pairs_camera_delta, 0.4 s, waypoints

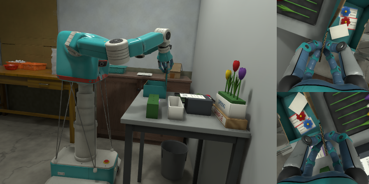R 163 -126 1036, 19 77 60, 30 54 -79, 10, tips 0 -8 124, 13 0 123, 0 15 124, -8 0 124. L 207 -186 1293, 5 95 -30, -55 -23 -80, 10, tips 0 11 123, 10 0 123, 0 -12 124, -8 0 124. Base. Camera 1043, 6 -98 -21

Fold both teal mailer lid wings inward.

R: position x=-10 y=-2 z=+8 rotation rx=+2.8 ry=+15.8 rz=+7.6 grip=-10 thumb thumb_x=+0 thumb_y=+12 thumb_z=-6 index index_x=-13 index_y=+0 index_z=-6 middle middle_x=+0 middle_y=-17 middle_z=-8 ring ring_x=+15 ring_y=+0 ring_z=-9 | L: position x=-12 y=+1 z=-5 rotation rx=-1.1 ry=-17.8 rz=+1.6 grip=-10 thumb thumb_x=+0 thumb_y=-5 thumb_z=-3 index index_x=-9 index_y=+0 index_z=-4 middle middle_x=+0 middle_y=+9 middle_z=-5 ring ring_x=+10 ring_y=+0 ring_z=-6 | base forward=+0 left=+0 turn_left=+0.0
